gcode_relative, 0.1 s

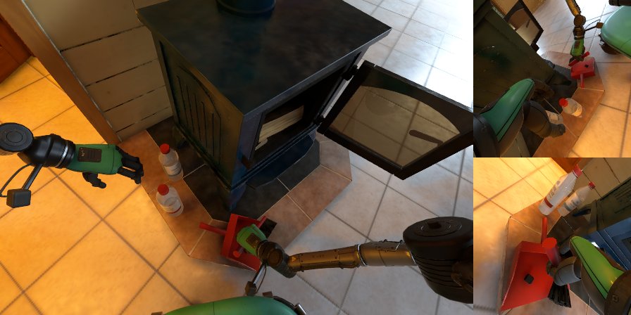R 382 -125 188, 4 -7 -100, 79 61 0, 0, tips 15 40 122, 17 48 123, 6 45 62, -10 43 56, -22 42 51. L 543 208 457, 0 0 -100, -9 100 0, 70, tips 15 -4 124, 21 -89 125, 4 -89 125, -12 -90 122, -26 -88 109. Camera 296 -15 978, 48 -14 -87, -15 -99 8

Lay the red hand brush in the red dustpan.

T1 G91 G1 X-10.9 Y6.9 Z-1.8 A0.1 B-0.1 C4.1 S0.0
